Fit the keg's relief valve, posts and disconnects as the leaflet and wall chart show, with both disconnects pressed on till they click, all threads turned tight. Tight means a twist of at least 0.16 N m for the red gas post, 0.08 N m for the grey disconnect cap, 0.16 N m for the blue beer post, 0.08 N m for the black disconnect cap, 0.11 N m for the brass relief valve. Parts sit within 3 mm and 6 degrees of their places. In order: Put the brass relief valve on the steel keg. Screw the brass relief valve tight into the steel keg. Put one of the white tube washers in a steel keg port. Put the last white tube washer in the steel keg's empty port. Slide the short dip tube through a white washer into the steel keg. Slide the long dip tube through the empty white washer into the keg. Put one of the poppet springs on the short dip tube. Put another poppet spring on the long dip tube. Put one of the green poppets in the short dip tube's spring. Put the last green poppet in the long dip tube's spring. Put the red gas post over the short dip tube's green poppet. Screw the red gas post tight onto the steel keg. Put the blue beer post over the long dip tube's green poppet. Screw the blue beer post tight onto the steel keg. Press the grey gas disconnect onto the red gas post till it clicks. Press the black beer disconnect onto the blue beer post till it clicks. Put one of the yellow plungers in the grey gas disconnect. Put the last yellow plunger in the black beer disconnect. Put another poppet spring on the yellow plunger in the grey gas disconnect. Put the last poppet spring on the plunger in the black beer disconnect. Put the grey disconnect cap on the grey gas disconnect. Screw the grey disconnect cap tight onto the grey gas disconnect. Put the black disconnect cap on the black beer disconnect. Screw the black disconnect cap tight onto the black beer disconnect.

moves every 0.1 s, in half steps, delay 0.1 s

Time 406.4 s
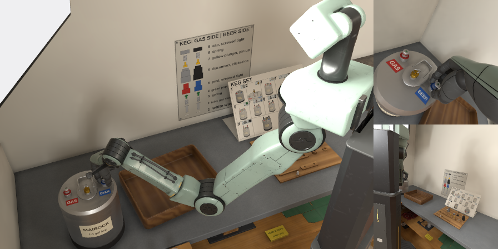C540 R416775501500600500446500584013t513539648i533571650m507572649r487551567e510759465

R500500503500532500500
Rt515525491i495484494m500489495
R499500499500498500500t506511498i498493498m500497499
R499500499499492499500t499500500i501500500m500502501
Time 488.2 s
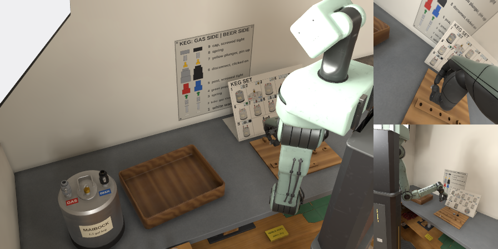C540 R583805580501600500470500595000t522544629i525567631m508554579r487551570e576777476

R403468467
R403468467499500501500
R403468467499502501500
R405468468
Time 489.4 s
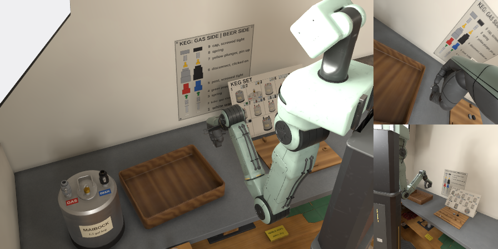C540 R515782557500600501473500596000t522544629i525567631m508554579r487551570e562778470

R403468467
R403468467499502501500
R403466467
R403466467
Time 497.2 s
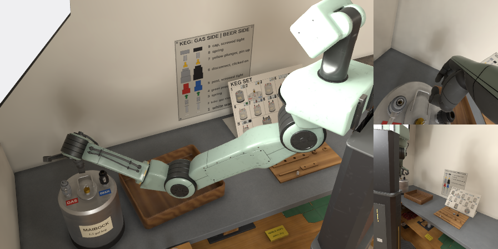C540 R398763513496600508489492599005t522539629i524574630m508553589r487549580e488737467

R575520570499512499500
R581522562499512499500
R589524550500514500500
R594524539499514499500
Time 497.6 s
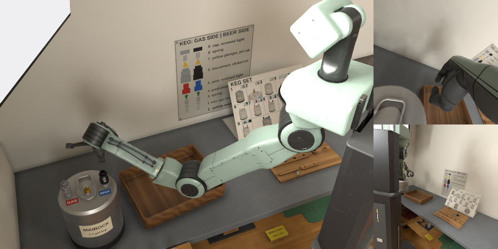C540 R417768530496600507500493600005t522539629i524574630m508553589r487549580e501750475

R597524530499512499500
R600524523500512497500
R600524517500512497500
R600524514499512499500
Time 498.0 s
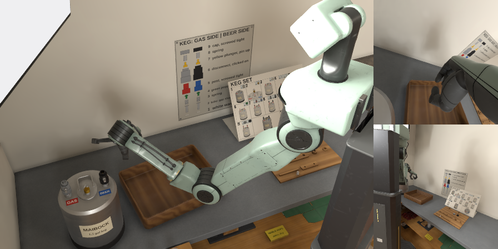C540 R440773536497600507509494599005t522539629i524574630m508553589r487549580e516761476

R601524513499512499500
R601526513500512497500
R603526514500512497500
R603524514499512499500
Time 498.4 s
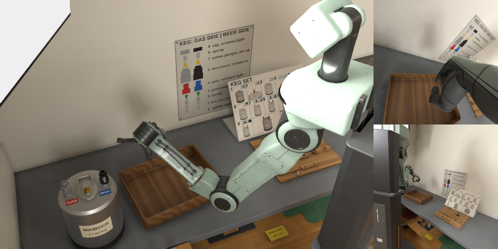C540 R459778539497600506517494598005t522539629i524574630m508553589r487549580e527768475

R600524514499512499500
R600526514499512499500
R601526513499512499500
R601524513500512497500
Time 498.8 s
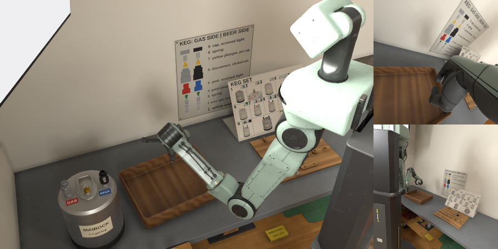C540 R482784542498600505525496597005t522539629i524574630m508553589r487549580e543774472

R601524513500512497500
R600524514499512499500
R601524516499512499500
R603526514500512497500
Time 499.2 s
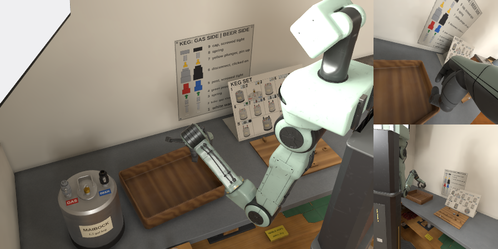C540 R505789545498600504534497594005t522539629i524574630m508553589r487549580e557778466

R601524513500512497500
R600524514499512499500
R600524514500512497500
R600524514501512499500
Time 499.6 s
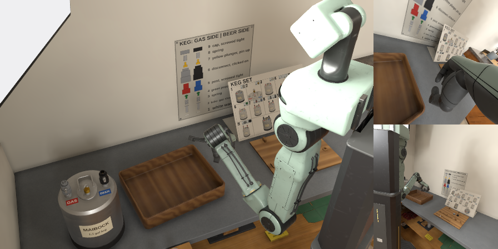C540 R528795548499600503542498591005t522539629i524574630m508553589r487549580e568779459

R600524514501512499500
R603524514500512497500
R603524514500512497500
R601524516501512499500
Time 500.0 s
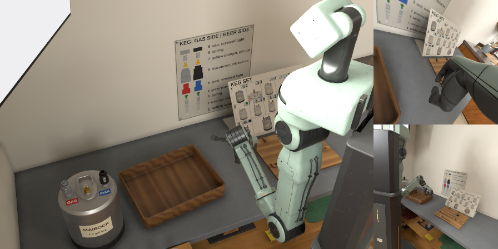C540 R551800551499600502550499586005t522539629i524574630m508553589r487549580e572779450

R600524514501512499500
R601524516500512497500
R601524516500512497500
R601524516500512497500
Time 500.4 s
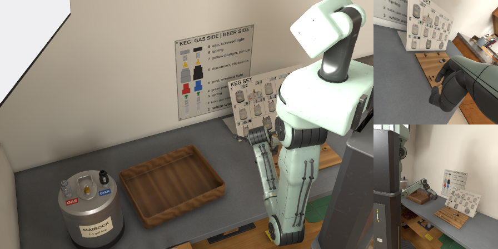C540 R577806555499600501559500581005t522539629i524574630m508553589r487549580e570779447

R601524516500512497500
R601524516500512497500
R601524516500512497500
R600526514500512497500
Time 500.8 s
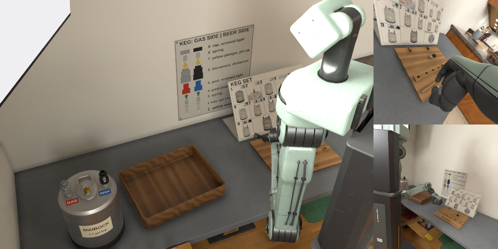C540 R599812558499600500566501575005t522539629i524574630m508553589r487549580e569779452

R581534514500510497500
R557544511500508497500
R530540505
R509530502
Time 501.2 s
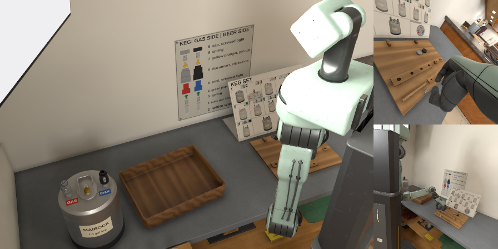C540 R615820560499600499571501571005t522539629i524574630m508553589r487549580e570779456

R499516501
R499506501
hold
hold
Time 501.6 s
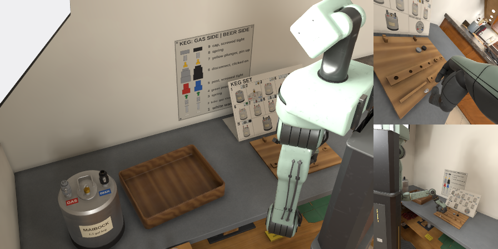C540 R616823560500600500571500571005t522539629i524574630m508553589r487549580e570779456

hold
R499518499
R499538499
R501544499
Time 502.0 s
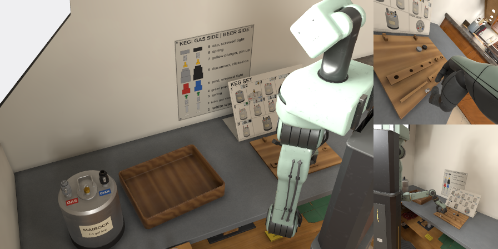C540 R616826560500600499571500571005t522539629i524574630m508553589r487549580e570779455

R501540499
R500530500
R500518500
R500508500
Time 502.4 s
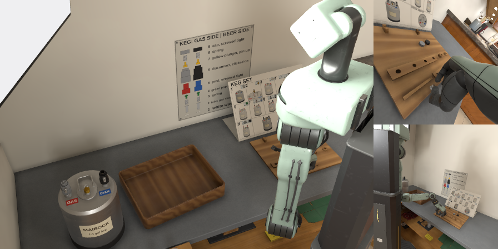C540 R616834560500600499571500571005t522539629i524574630m508553589r487549580e570779454

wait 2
Rt500502500i500498500
Rt500505500i500495500
hold
Rt500504500i500495500
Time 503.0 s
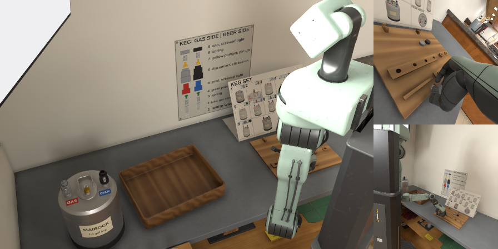C540 R616834560500600500571500571002t522541629i524572631m508553589r487549580e569779454

Rt500503500i500495500
Rt500503500i500495500
Rt500499500i500499500
Rt501502498i501498498m500500499r500500499
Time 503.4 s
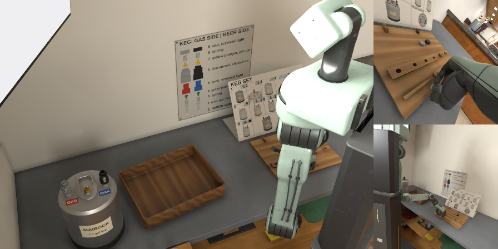C540 R616834560500600500571500571000t522544629i524567631m508553589r487549580e569779454

Rt501503497i501497497m500500496r500500496
hold
Rt500504498i500496498m500500496r500500496
Ri500496499m500500496r500500497
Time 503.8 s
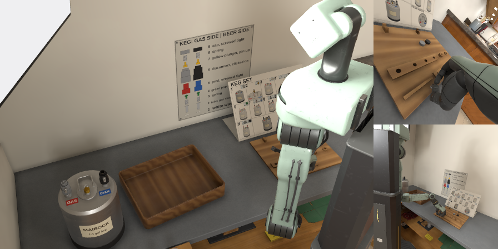C540 R616834560500600500571500571000t522544629i525567630m508553586r487549576e569779454

Rm500500496r500500497
Rm500500496r500501497
R500496500
R500488500m500500497r500501497
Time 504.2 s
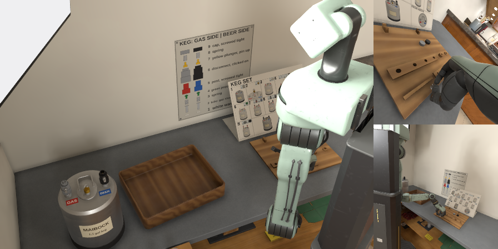C540 R616834560500600500571500571000t522544629i525567631m508553581r487549572e569779454

R494472500
R483456501500498500500
R450454498500492500500
R415460496500486500500
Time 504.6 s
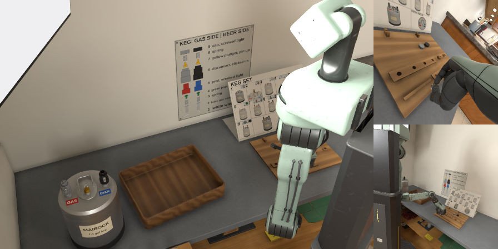C540 R614828560501600500570500571000t522544629i525567631m508553578r487550570e569779454

R398466497500484500500
R395468497499484501500
R395470497499484501500
R395472497500482503500
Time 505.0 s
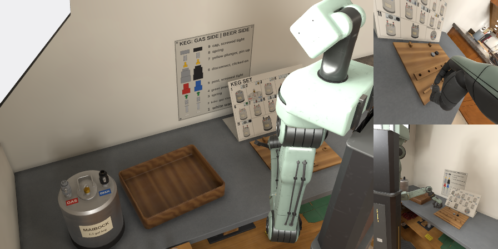C540 R593820560502600500562499579000t522544629i525567631m508553578r487550570e569779449

R395472497499482504500
R395470497497484503500
R394470499499484501500
R394470499499482501500
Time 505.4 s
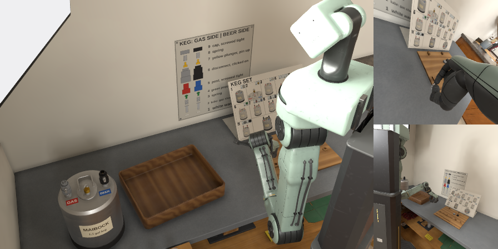C540 R570813559501600500552499586000t522544629i525567631m508553578r487550570e571779448

R395470497497482503500
R395470497499484504500
R395470497500484503500
R394470499499482501500
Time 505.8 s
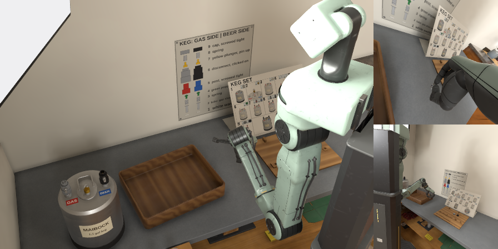C540 R544805558501600501539499592000t522544629i525567631m508553578r487550570e570779456

R394470499499482501500
R395468497497484503500
R395468497497484503500
R395468497499482501500
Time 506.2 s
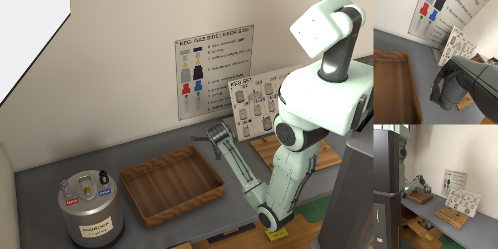C540 R524799558501600501529499596000t522544629i525567631m508553578r487550570e564778464

R395468494499482501500
R396468487499482501500
R398464481499482501500
R401462473499482501500
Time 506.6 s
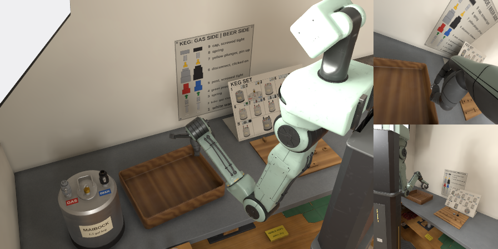C540 R500792556501600500516499599000t522544629i525567631m508553578r487550570e553776472

R405462465499482501500
R407460460499484501500
R413458454499484501500
R415458448499482501500
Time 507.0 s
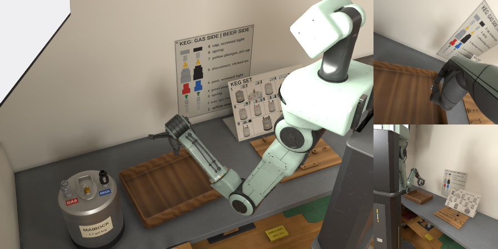C540 R476782547501600500501500600000t522544629i525567631m508553578r487550570e538772476

R419458443499482501500
R420456442499484501500t501504499i501496497m500501499r500501500
R422458440499484501500
R422458440500484500500
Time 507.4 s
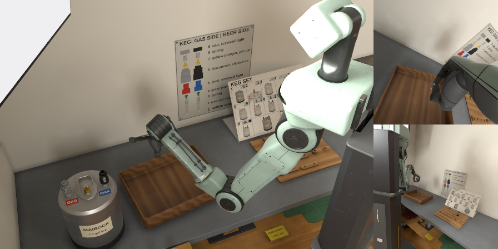C540 R458773534501600500488500599000t522544629i525567631m508553578r487551569e526767475

R422458440500484500500
R420456439499484501500
R422456438499484501500
R423456439499484501500
